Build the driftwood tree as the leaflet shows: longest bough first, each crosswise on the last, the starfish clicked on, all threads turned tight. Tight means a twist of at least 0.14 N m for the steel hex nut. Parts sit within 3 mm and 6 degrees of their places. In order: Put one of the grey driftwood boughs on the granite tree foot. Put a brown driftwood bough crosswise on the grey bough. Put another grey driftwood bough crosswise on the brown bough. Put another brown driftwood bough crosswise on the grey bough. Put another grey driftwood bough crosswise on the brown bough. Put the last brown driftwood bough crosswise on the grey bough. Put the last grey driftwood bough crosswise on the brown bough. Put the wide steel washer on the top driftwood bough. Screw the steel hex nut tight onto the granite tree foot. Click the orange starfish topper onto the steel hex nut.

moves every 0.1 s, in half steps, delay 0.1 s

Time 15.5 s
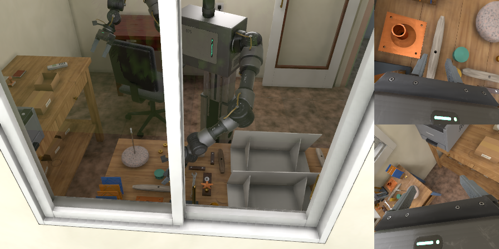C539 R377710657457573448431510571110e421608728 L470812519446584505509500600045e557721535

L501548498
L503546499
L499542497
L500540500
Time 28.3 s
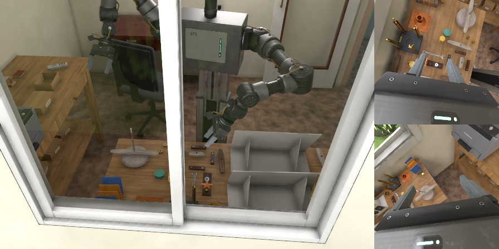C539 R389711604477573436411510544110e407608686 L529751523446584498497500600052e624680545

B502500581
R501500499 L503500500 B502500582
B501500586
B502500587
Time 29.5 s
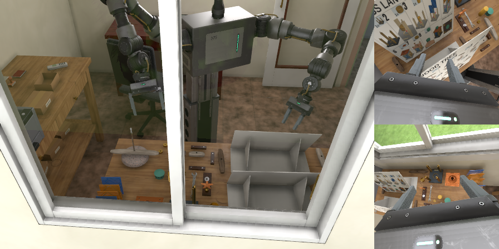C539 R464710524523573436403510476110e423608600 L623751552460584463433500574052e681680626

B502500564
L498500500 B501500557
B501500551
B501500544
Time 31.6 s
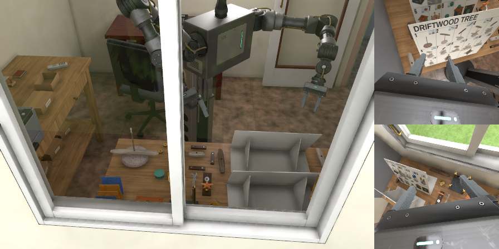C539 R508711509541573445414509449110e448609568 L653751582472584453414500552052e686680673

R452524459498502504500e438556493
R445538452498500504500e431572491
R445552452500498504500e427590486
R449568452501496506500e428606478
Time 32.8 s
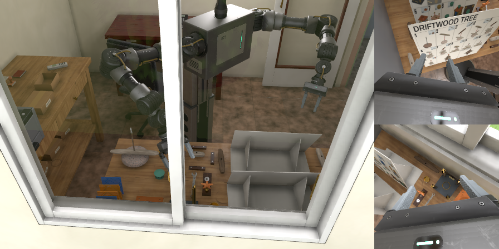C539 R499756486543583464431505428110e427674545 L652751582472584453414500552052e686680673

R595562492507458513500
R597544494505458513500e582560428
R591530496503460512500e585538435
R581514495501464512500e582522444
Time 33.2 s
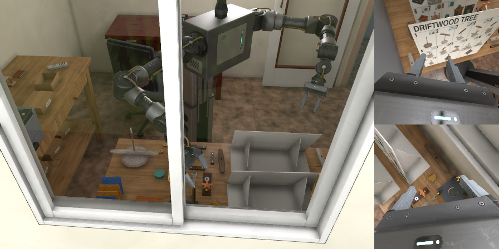C539 R516767485544587479452504412110e438685534 L653751582472584453414500551052e686680673

R567508497499468512500e573510454
R555502498499474510500
R541498496499480508500
R524496499500488504500
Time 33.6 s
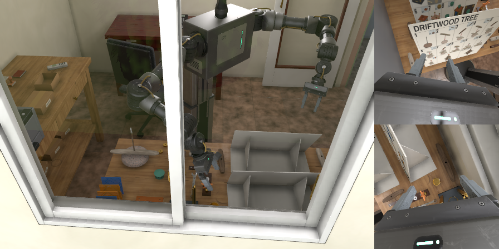C539 R531769484541591490474501403110e455688524 L653751582472584453414500551052e686680673

R512498501500494502500
R502498500
hold
hold
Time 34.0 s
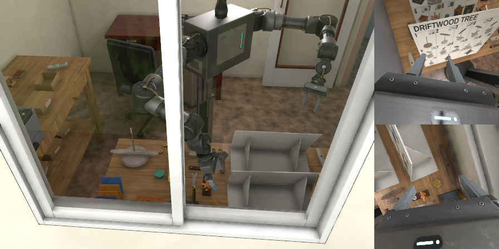C539 R533769484540591492479500402110e457688523 L653751582472584453414500552052e686680673

R500504500500500500496
R505524494500494502500
R511550489500488502490
R520580484500482504500
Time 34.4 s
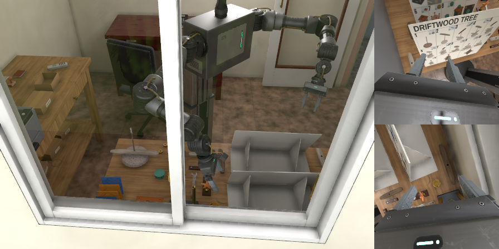C539 R534772483539592492481500402100e458689523 L652751582472584453414500552052e686680673

R522598478500480504500
R524598480500484504500
R522586482500490502500
R522578486
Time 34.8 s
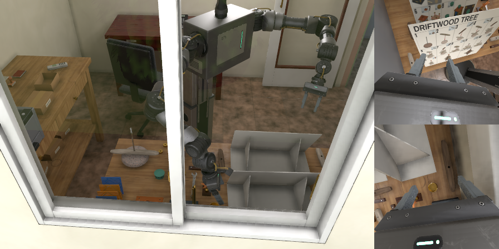C539 R538790479538593497493500400100e469697519 L653751582472584453414500551052e686680673

R520576486498498500497
R519576488498500500497
R519574488
R517564492
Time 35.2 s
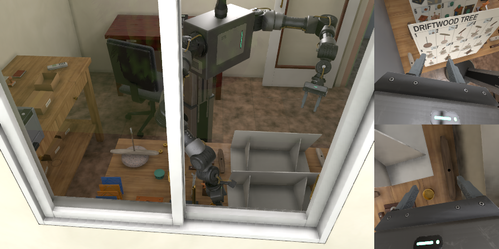C539 R543807476538593498494500400097e483708519 L652751582472584453414500551052e686680673

R513554493
R508544497
R504538500
R502524500
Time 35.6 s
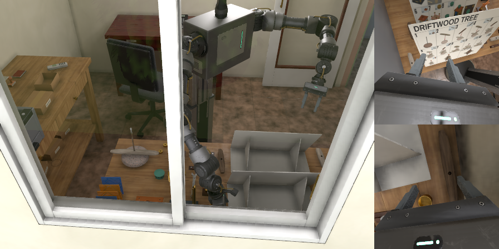C539 R545817475538593498494500400097e491715520 L653751582472584453414500552052e686680673

hold
hold
hold
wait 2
R501508490
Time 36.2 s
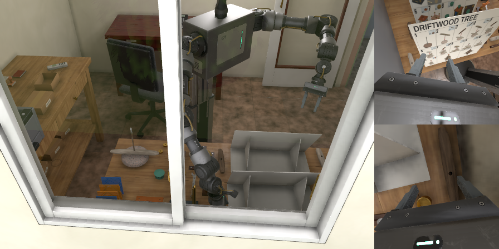C539 R545818475538593497494500400097e492716521 L652751582472584453414500552052e686680673

R500518482
R502530484
R501534492
R500536498
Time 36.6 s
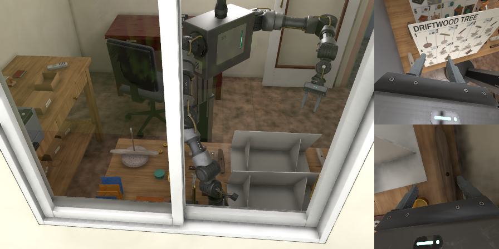C539 R545821473538593497494500400097e497719522 L652751582472584453414500551052e686680673

R498530500
R498520502
hold
hold
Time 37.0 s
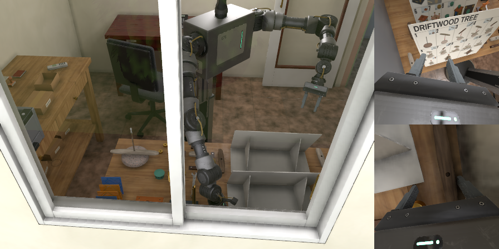C539 R545827473538593498494500400097e504724524 L653751582472584453414500552052e686680673

R500500500500500500460
R500500500500500500460
R502498500500500500460
R502498500500500500460
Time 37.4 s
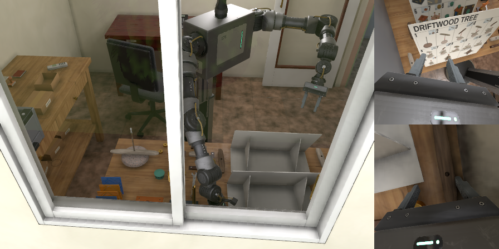C539 R545827473538593497494500400081e504724524 L652751582472584453414500552052e686680673

R500500500500500500460
R498500500500500500460
R500500500500500500462
R500500500
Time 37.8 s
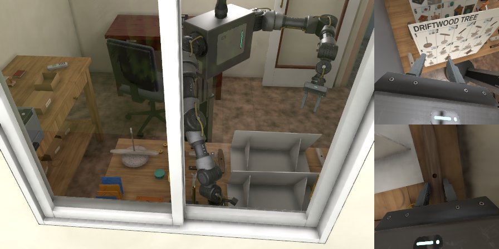C539 R545827473538593498494500400031e504724524 L653751582472584453414500552052e686680673

R502500500
R514500501
R528500503
R536500502
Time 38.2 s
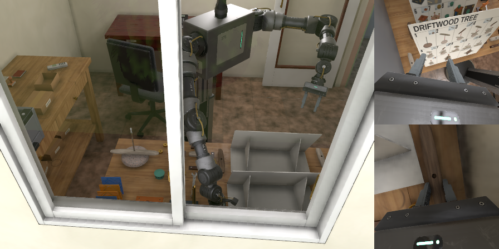C539 R547827473538593498494500400031e507724525 L652751582472584453414500552052e686680673

R532500501
R520500500
R508500501
hold
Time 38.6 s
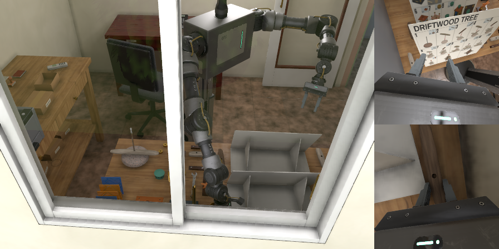C539 R552827473538593498494500400031e511725526 L653751582472584453414500552052e686680673

hold
hold
R500500500500500500510
R500500500500500500506
hold
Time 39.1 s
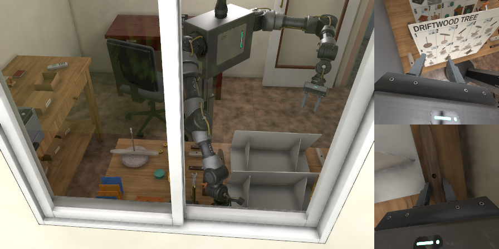C539 R552827473538593497494500400031e511725526 L653751582472584453414500552052e686680673

hold
R494500501500500496500
R486502502499500490500
R478502502500500484500
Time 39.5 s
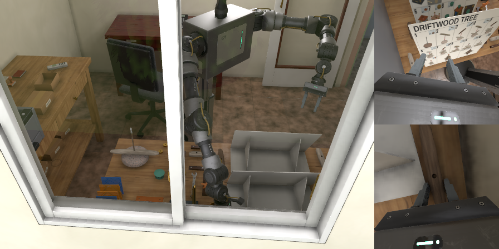C539 R551827473539592498494500400037e508725525 L653751582472584453414500552052e686680673

R476500499500500484500
R482498500500500486500
hold
hold
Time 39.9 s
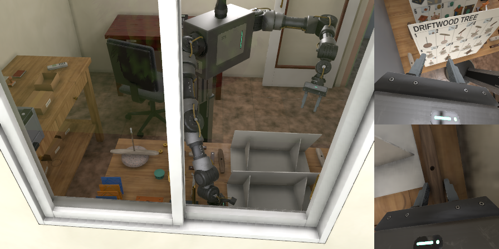C539 R547827473548588497494500400037e500726525 L652751582472584453414500552052e686680673

hold
R502500500500500500463
hold
hold
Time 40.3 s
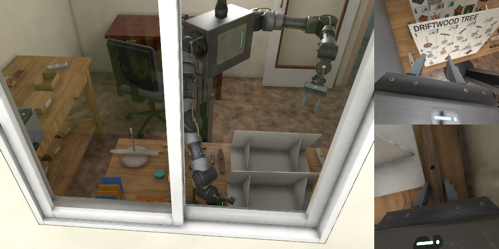C539 R547827473548587497494500400031e501726526 L653751582472584453414500552052e686680673

hold
hold
hold
R500476502
R500452504
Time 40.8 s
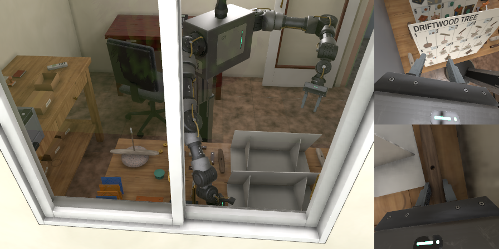C539 R547827473548588497494500400031e499725525 L653751582472584453414500552052e686680673

R498432504
R497426508
R499418508
R499408506
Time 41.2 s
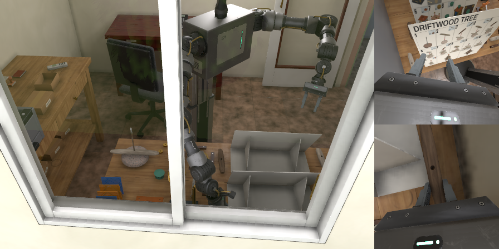C539 R547814474548588496494500400031e485715521 L652751582472584453414500552052e686680673

R498396504
R496386504
R493382505
R493380505
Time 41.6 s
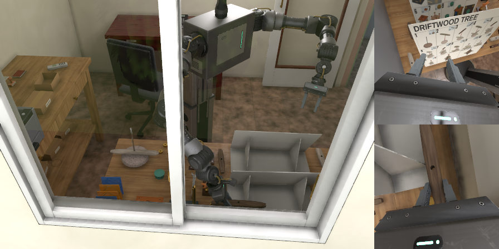C539 R547794475548588496494499400031e474702519 L653751582472584453414500552052e686680673

R496380504
R498378504
R501382510
R506386521
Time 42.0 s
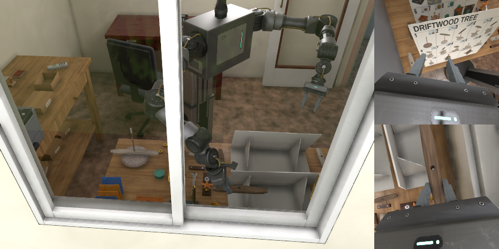C539 R545770476548587496494499400031e467691519 L652751582472584453414500552052e686680673

R519400544502506500500
R535418566502510500500
R547450586500514500500
R556474595500516500500
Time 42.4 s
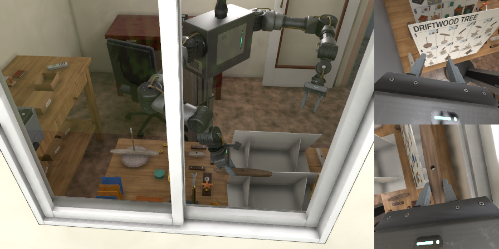C539 R550751485548588494489499401031e464685520 L652751582472584453414500552052e686680673

R560492601502516498500
R563498603502514498500e536500488
R561502603502514500500
R562500601500516500500
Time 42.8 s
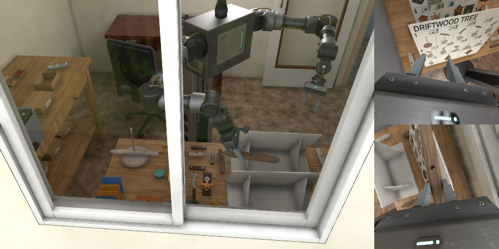C539 R560750502547587490479500402031e467686518 L653751582472584453414500552052e686680673

R560500601500516500500
R562498601500514500500
R562498601500514500500e617488482
R558500597502514500500e626464489
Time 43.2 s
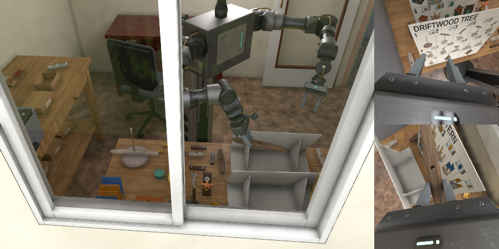C539 R574750525546587484468500405031e489686514 L652751582472584453414500552052e686680673

R546500579500514500500e617450494
R532500558500510500500e593454500
R516498534e554470504
hold
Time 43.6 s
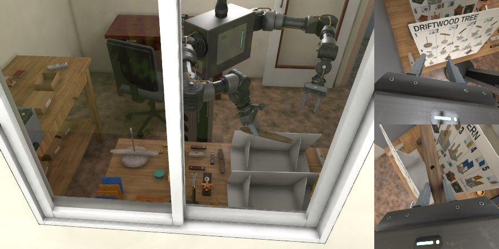C539 R583750539544587480461499408031e508678513 L653751582472584453414500552052e686680673

hold
hold
hold
B500500498
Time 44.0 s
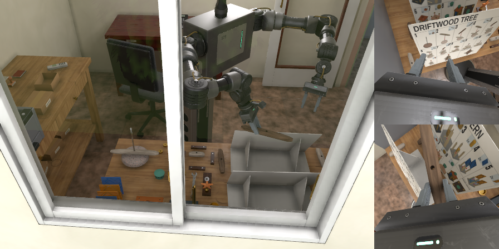C539 R582750540544587481460500408031e508678513 L652751582472584453414500552052e686680673

B500500493
R500500500 B499500484
B499500474
R494500497 B498500465
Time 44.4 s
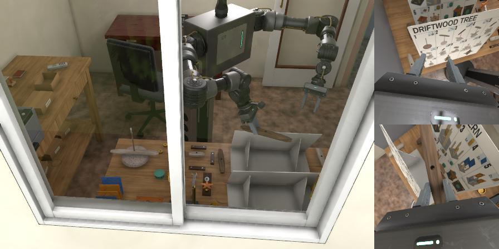C539 R581750539544588480459500409031e505678514 L651751580471584454415500553052e686680670

L494498496 B498500458
B498500451
B498500443
R498500500500502500500 B497500437
